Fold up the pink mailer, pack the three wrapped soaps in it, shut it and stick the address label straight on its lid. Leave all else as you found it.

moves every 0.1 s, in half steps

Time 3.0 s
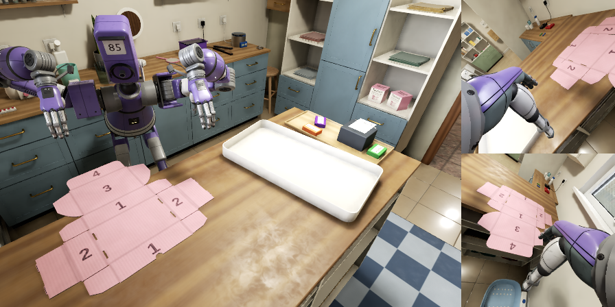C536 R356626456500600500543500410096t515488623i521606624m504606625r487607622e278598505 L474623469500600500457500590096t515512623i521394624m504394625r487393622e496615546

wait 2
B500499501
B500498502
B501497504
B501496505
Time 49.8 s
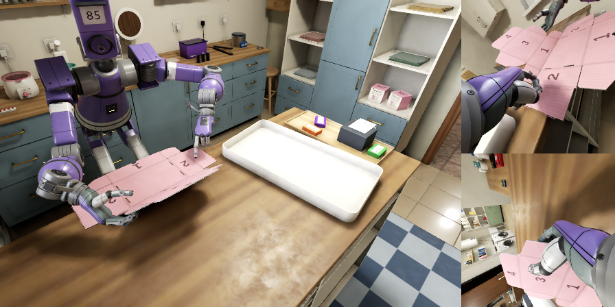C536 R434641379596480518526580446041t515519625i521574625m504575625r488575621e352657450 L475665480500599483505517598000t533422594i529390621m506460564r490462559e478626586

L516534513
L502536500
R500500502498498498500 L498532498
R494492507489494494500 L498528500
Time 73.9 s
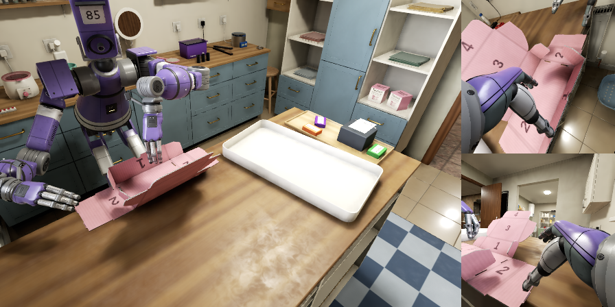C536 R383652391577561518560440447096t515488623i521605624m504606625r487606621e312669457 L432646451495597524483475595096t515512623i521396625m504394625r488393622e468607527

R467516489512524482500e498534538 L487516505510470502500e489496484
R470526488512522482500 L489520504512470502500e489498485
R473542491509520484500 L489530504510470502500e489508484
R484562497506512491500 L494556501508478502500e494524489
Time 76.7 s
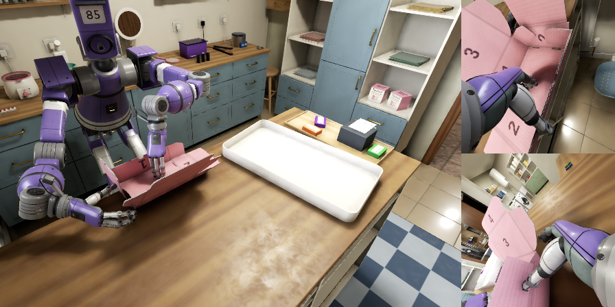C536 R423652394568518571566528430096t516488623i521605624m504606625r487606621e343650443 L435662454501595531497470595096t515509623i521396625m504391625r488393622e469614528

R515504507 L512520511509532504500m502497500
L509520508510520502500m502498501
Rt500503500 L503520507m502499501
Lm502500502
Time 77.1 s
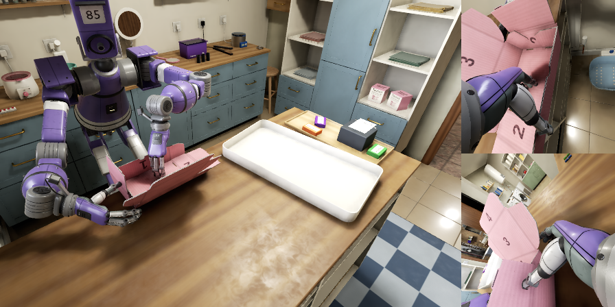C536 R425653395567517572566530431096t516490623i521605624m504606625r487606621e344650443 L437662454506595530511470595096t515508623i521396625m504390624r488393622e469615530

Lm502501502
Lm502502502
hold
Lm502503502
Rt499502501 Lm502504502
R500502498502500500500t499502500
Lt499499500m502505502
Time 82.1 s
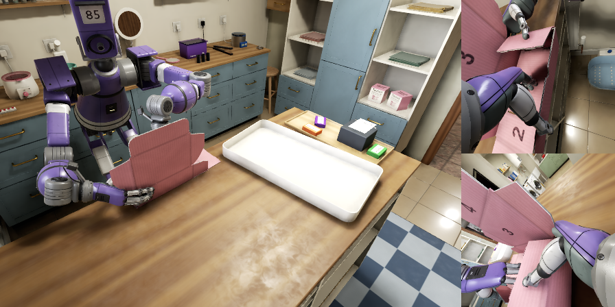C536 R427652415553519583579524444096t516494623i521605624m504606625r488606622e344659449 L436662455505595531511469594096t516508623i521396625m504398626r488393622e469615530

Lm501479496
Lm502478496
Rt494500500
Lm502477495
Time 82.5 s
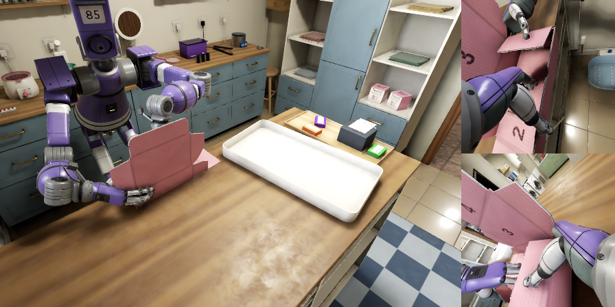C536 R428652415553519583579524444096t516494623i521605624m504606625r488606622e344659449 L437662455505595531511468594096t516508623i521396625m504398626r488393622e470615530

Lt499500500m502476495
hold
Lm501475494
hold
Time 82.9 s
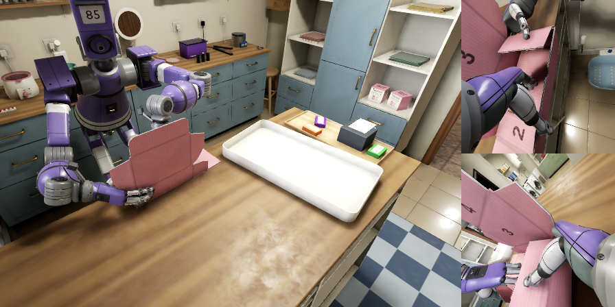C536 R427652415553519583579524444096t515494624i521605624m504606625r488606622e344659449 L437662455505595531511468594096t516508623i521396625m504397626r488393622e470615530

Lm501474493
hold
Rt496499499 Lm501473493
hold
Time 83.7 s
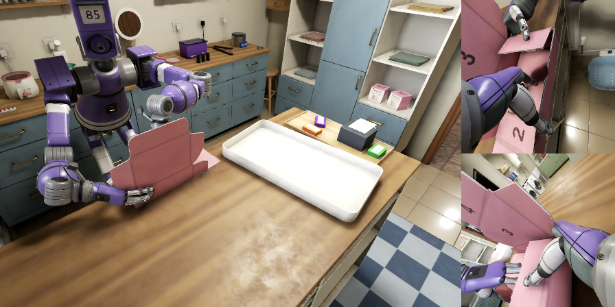C536 R428652415553519583579524444096t515495624i521605624m504606625r488606622e344659449 L436662455505595530511469595096t515508623i521396625m505384622r488393622e470615530

Rt496499500 Lm500490498
Lm500494500
Lm500497501
Rt497498499 Lm500499501
Lt500499501m500501502
Lm500503502
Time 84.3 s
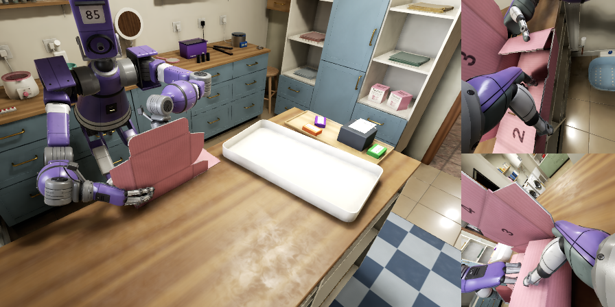C536 R428652415552519583579524444096t516494624i521605624m504606625r488606622e344659449 L436662454505595530512470595096t515509623i521396625m504383623r488393622e470615530

Lm500505503
Lt500498500m500507503
Lm500509503
Lm500511503
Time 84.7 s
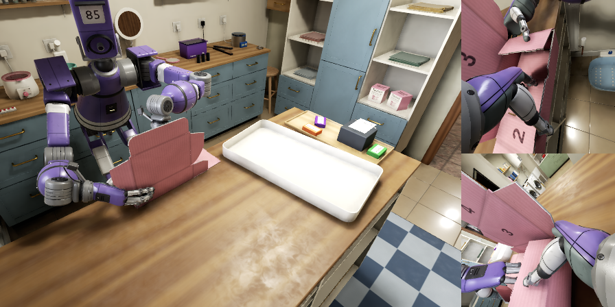C536 R428652415552519583579524444096t516494624i521605624m504606625r488606622e344659449 L436662454505595529512470595096t516509623i521396625m504384623r488393622e470615530

Lm500512503
Lm500513504
Lm500514504
Lm500515504
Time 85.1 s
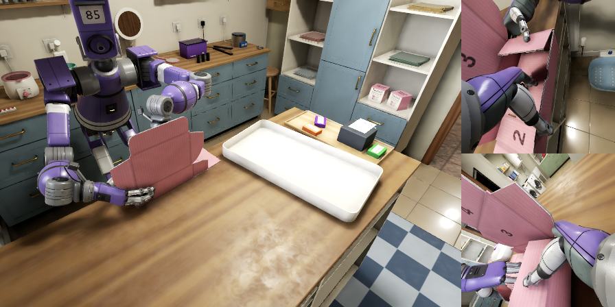C536 R428653415552520583580524445096t516493624i521605624m504606625r488606622e344659449 L436662454505595529512470595096t516509623i521396625m504387624r488393622e470615530

Lm501516504
Lm501516504
Rt495500499 Lm501517504
L504516511t499492503i500503500m500514502r500503500
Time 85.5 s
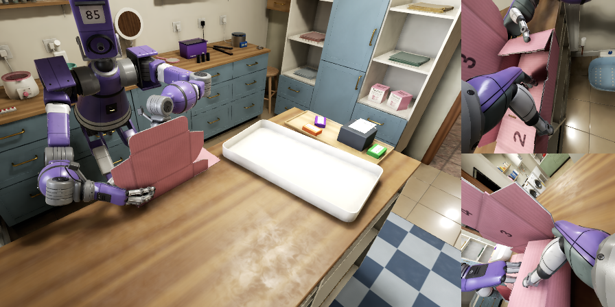C536 R428653416552520583580524445096t516493623i521605624m504606625r488606622e344659449 L436662454505595529512470595096t516509623i521396625m504392625r488393622e470615530

L507498516t499493502i500508501m500512501r500508500
Rt495501500 L508472520508502500500t499494501i500511500m500512500r500512500
Rt495501500 L507446516493508503500t499500500m500511500r500512500
L504438509480514506500i500503498m500504500r500510500
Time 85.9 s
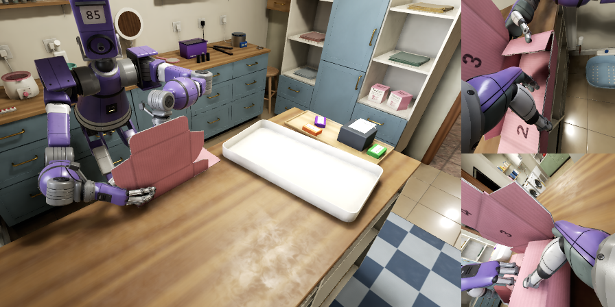C536 R428653416552520583580524445096t516492623i521605624m504606625r488606622e344659449 L437657457505595530514470594080t515503624i521408626m504407626r488405622e471613532

L500442500474518507500m500505500r500505500
L496450489474518507500t500498500m500500499r500503500e513494527
L485460473472518509500t501481501i500509500m500505499e504498509
L476470456472518509500t500498500i500502500m500501500
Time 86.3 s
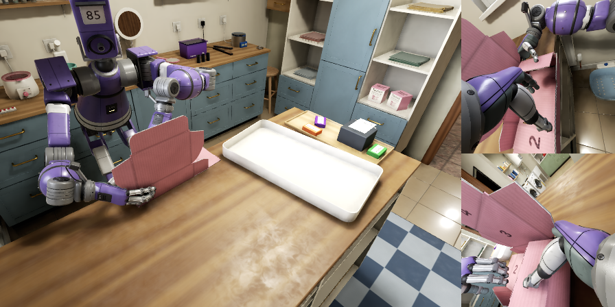C536 R428653416551520583580524445096t515492623i521605624m504606625r488606622e344659449 L436646454502600509528491595075t515500625i521410625m504411625r488411622e474612538

L472480445472518509500t500497499i500502500
L471484439472518509500t500502499i500501500m500500501
L470484437472518509500t501481500i500511500m500506500
L470484437472518507500t500498500i500499500m499500500
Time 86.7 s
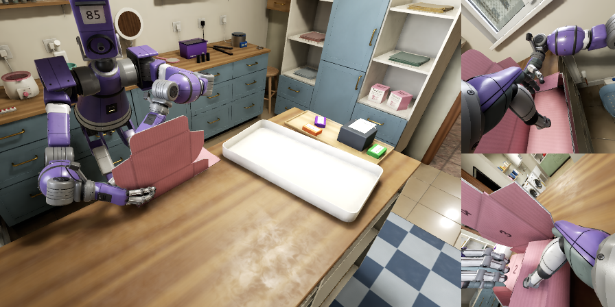C536 R428653416551520583580524445096t515492623i521605624m504606625r488606622e344659449 L429641440495599488541512590064t515494625i521416626m504413626r488411622e471616533

L470486437470518506500t500501500m500498500
L470486439470516508500e481522472
Rt496501500 L468486436470516508500e478522469
L470488437472518509500
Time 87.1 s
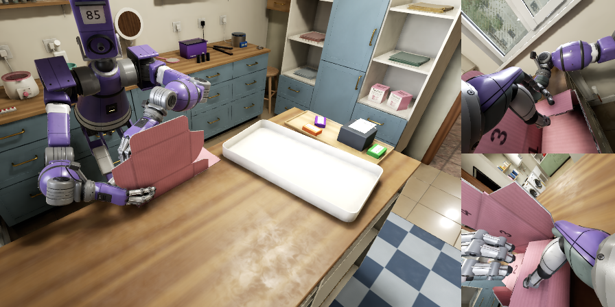C536 R428653416551520583580524445096t515492623i521605624m504606625r488606622e344659449 L422638426487594468551533579068t515494625i521412625m504411626r488411622e467621526

L475510444474516507500
R497500495 L480534457478512506500
R481490472 L488542477
R462478445 L497534493496502501500
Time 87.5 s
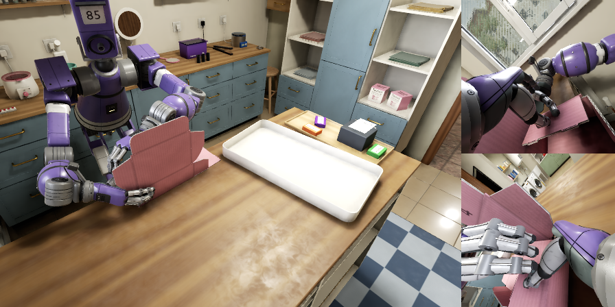C536 R427652413551520583580524445096t513492623i521605624m504606625r488606622e344657448 L418642416480588457556546569068t515494625i521412625m504411626r488411622e461630521

R451474431t500498500 L500520500
R451480431t503496500 L500512500502502498500
R452484435t503496500 L496510497510502492500t499501500
R455486440t502499501i500499501 L495512495517500487500
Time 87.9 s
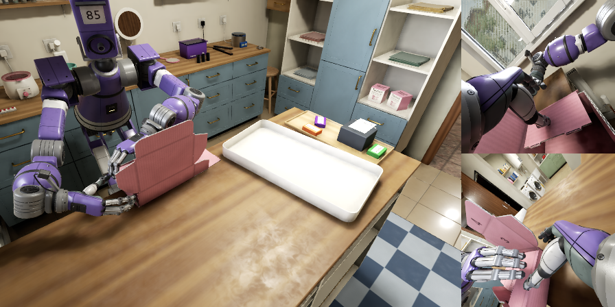C536 R416647399551520583580524445096t514489623i521605624m504606625r488606622e343644440 L417645416482589459558543569067t515494625i521412625m504411626r488411622e461630520

R460486463492498500500t501512501i500489501m500494500r500495500 L495516493522500482500
R466488497478496500500t501516501i500484501m500488500r500489500 L495520493527502479500
R471492521470496498500t500512501m500488500r499489500 L497524495528504475500t500497500i500505500m500505500r500505500
R470490527468496496500t500507500i500489500m500488500r499489500 L499528496529504475500t500496500
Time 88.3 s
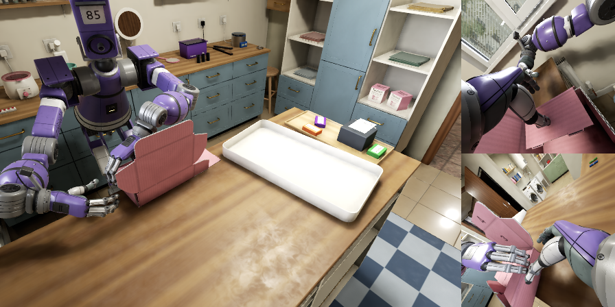C536 R408645397550531581581515444076t515502626i521591625m504595625r488596622e339643438 L417648416496597476564521574066t515493625i521412625m504412626r488412622e455622513

R470488527470496496500i500488500m500488500r500489500 L502530498525504477500t500491500i500510500m500510500r500510500
R470488527470494496500t500501498i500487500m500488500r500489500 L506532499520506480500t499496500i500505500m500506500r500505500
R472488529468494496500t500506499i500494500m500488500r500489500 L508532500510508490500t499492500i500505500m500505500r500505500e484494489
R470490529468494496500t500512500i500495500m500490500r500489500 L508530502497508504500t499496500i500505500m500506500r500505500
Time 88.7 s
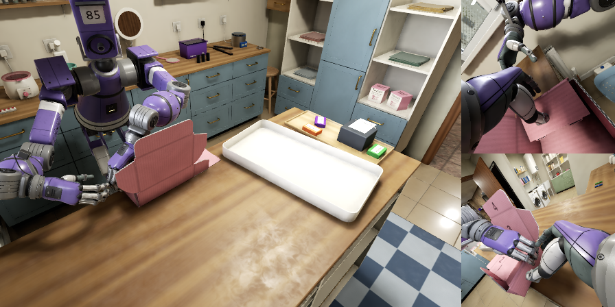C536 R402643402548548573583500445058t515506624i521577625m504581625r487583622e330651442 L418654416508599490569502572051t516487625i521421625m504421626r488420622e448618507

R472490529468494496500t500512500i500497500m500495500r500495500 L512528502487508514500t499492500i500505500r500505500
R470490527470494496500t500501500i500498500m500499500r500495499 L512528502482510521500t499503500i500505500m500506500r500505500
R472490527470494496500t501511499i500492499m500496499 L507526497481508525500i500505500m500506500r500505500
R470490527468496496500t500501500i500499500m500499500r500498500 L502526490484508529500i500506500m500506500r500505500
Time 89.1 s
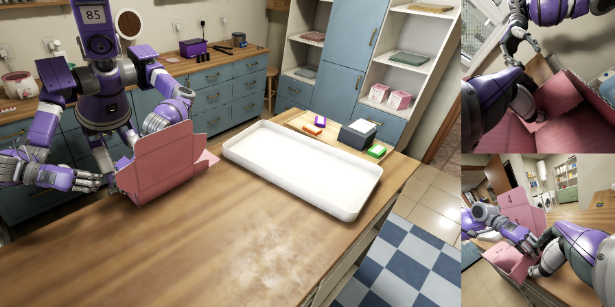C536 R395641408547563561585485450044t515515624i521574625m504575625r487575621e323656444 L419659415494598479572519567043t515485624i521427626m504428626r488426622e452627511

R470490527470496496500 L498522489489506526500t500502500i500505500m500506500r500505500
R472492525470494496500t499500500 L497512495490502520500i500506500m500506500r500505500
R478494528470494498500t500501500 L498506498491500513500i500506500m500506500r500505500
R484498529468494498500 L498504498495500505500i500506500m500506500r500505500
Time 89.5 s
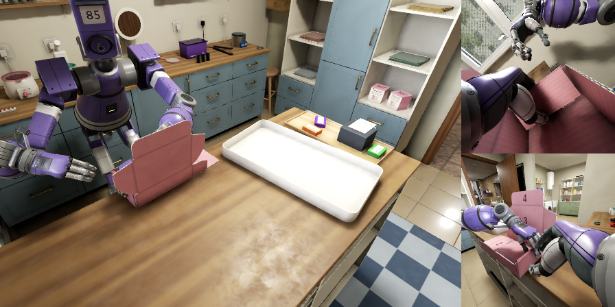C536 R390640414547575547586472458041t515519624i521574625m504575625r487575622e316659448 L418662414479594472570534563038t515488624i521434626m504435626r488433622e452634513

R489500526468494496500 L496504497i500506500m500506499r500505500
R495504525470494496500 Li500506500m500501499r500505500
R505508527470496496500 Lt500496500i500502500m500502499r500506500
R513512527468496496500 L500506500t501488499i500504498m500503499r500507500
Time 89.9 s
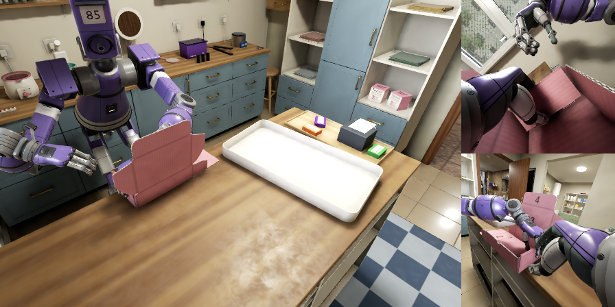C536 R389641419548583529586460469040t515519624i521574625m504575625r487575622e312663452 L417662413479593471570535562035t515489624i521439626m504438625r488438622e451634513

R519516526468494496500 Lt501486499i500505498m500504499r500502499
R525520526468494496500 Lt501485499i500506498m500505499r500503499
R531522527470496496500 Lt501485499i500506499m500505499r500504498
R531522527470496498500 Lt501485498i500508498m500506498r500503499
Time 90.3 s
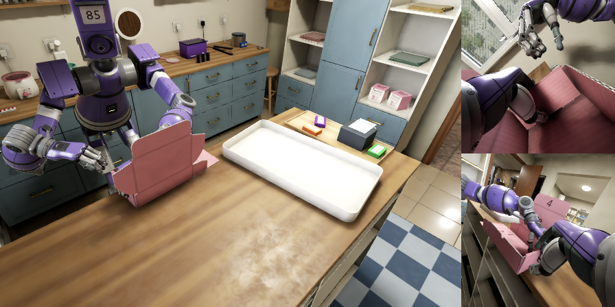C536 R394645424550586511586452483040t515519624i521574625m504575625r487575622e312668456 L417662413479593471570535562030t515485625i521440625m504440625r487440622e451634512

R523516519476496497500 Lt501483498i499509498m500507498r501504499
R509506508 Lt501481497i499510497m500508498
R502502500
Lt502480496i500510496
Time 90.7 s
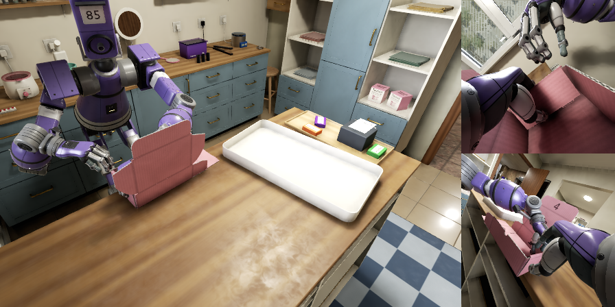C536 R397647426551586502586450489040t515519624i521574625m504575625r487575622e312670458 L417662413479593471570535562026t515483625i521442625m504442626r488441622e451634512

hold
Lt502478496i499511497m501507497r500504498
R500500500 Li499511496m501508496
Lt502476495i499514496m501510496
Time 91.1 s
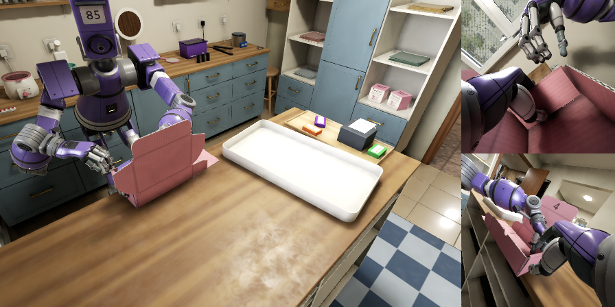C536 R397647426551586503586450489040t515519624i521574625m504575625r487575622e312670458 L417662413479593471570535562024t515482624i521443625m504443626r488441621e451634512

Lt502474494i499515495m500511496
Lt502473493
Lt502472493i499515494
Lt502470492
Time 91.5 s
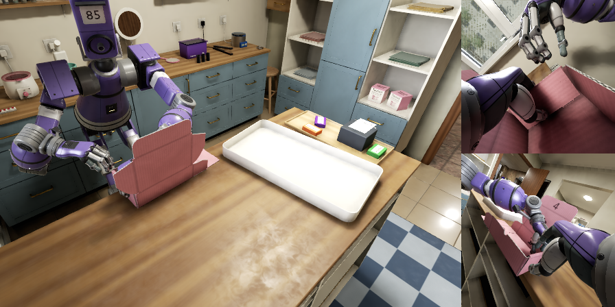C536 R397647426551586503586450489040t515519624i521574625m504575625r487575622e312670458 L417662413479593471570535562022t515481624i520444625m503445626r488443621e451634512

hold
Lt503469491i499516493m501510495
hold
Lt503467490i499517493m501511495r500503499
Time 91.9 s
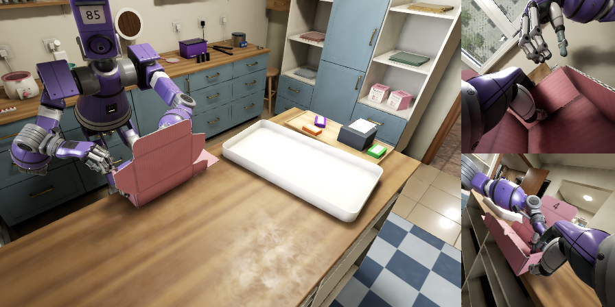C536 R397647426551586503586450489040t515519624i521574625m504575625r487575622e312670458 L417662413479593471570535562021t515480624i521445625m503445625r488443621e451634512

hold
Lt503466489i499518492m502511494
Lt503465488m502512494
hold
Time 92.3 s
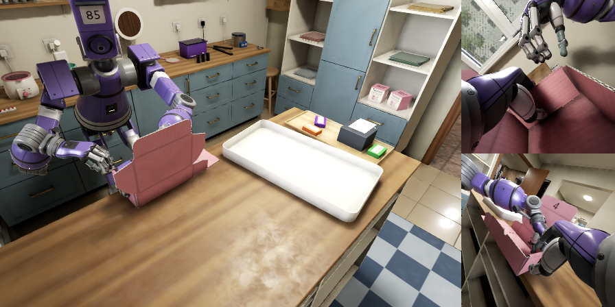C536 R397647426551586503586450489040t515519624i521574625m504575625r487575622e312670458 L417662413479593471570535562019t515480624i521445625m505445625r487443621e451634512

Lt503463487i499519491r501503499
hold
Lt504462486i500520490m500513493
hold
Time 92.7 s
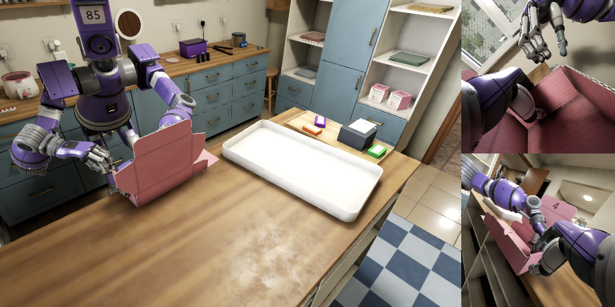C536 R397647426551586503586450489040t515519624i521574625m504575625r487575622e312670458 L417662413479593472570535562018t514479624i518446625m505446625r488444621e451634512

Lt505460485i502521490r500503499
L500502500
Lt505459484i500522490m500514493
Lt504460485i499520490m500513493r500503499
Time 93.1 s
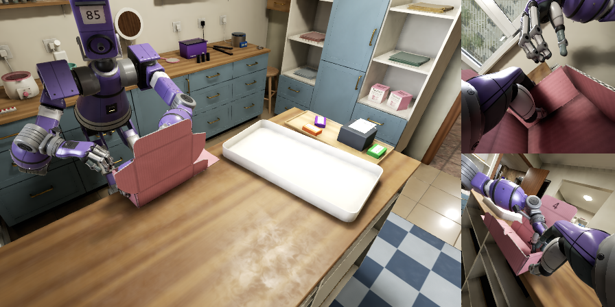C536 R397647426551586503586450489040t515519624i521574625m504575625r487575622e312670458 L417662413479593472570535562017t515478624i521446625m504446625r488444621e451634512

R506504501 Lt501482496i499509496m500506497r500501500
R513506505 Lt500501500i499500500m501500500r500499500
R517508507 L502502498500498502500i500499500m501499500
R517508507 L507504497500494502500t500501500i500499500m501498500r500498500
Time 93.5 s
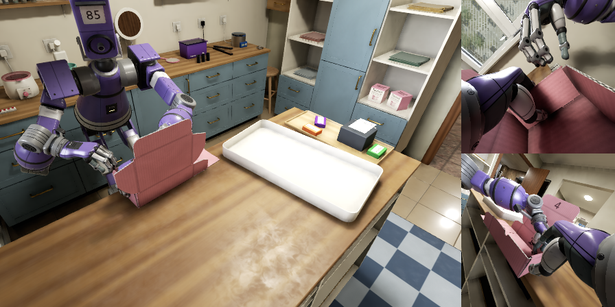C536 R399648427551586503586450489040t515519624i521574625m504575625r487575622e313671459 L418662413479593471569535563023t514482624i520444625m505444626r488442621e451634512

R511506504 L509504498t500500499i500498499m501498499r500498500
L504504499498496500500t500502499i500497499m500497499r500496500
Lt500503499i500497499m500497499r500496499
L500502500500500500500t501498500i501499500m499499500r500499500
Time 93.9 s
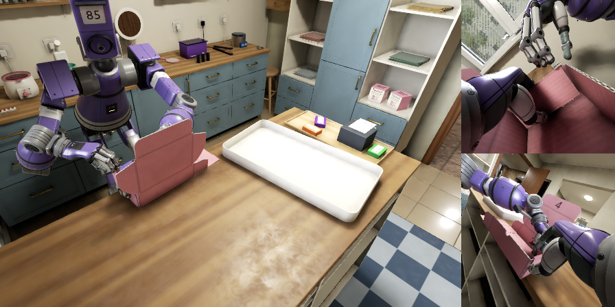C536 R400649428551586503586450489040t515519624i521574625m504575625r487575622e314671459 L419662413480593470568535565029t514484623i520440625m505440625r488438621e452635513

Lt501486499i500504499m499503499r500507501
Lt501488500m499503500
Lt501489500m500503499r500503500
Lt501492499i500505499m500504499r500504498
